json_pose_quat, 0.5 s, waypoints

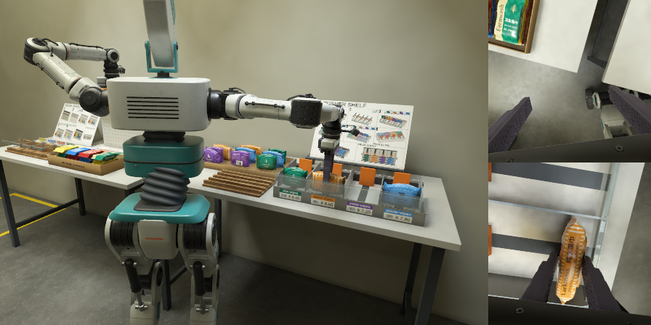R 110 -617 100, 0 0 -100, -92 39 0, 40. L 396 332 292, 0 0 -100, 0 -100 0, 128. Base. Camera -1085 -339 531, 95 4 -30, 5 -100 2
{"right": {"position": [0.110, -0.617, 0.100], "rotation": [0.001, -0.551, 0.834, 0.000], "gripper": 0.040}, "left": {"position": [0.396, 0.332, 0.292], "rotation": [0.000, 1.000, 0.001, 0.000], "gripper": 0.128}, "base": [0.000, 0.000, 0.000]}

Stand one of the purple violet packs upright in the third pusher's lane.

{"right": {"position": [0.111, -0.616, 0.099], "rotation": [0.001, -0.551, 0.835, -0.001], "gripper": 0.046}, "left": {"position": [0.397, 0.331, 0.292]}}
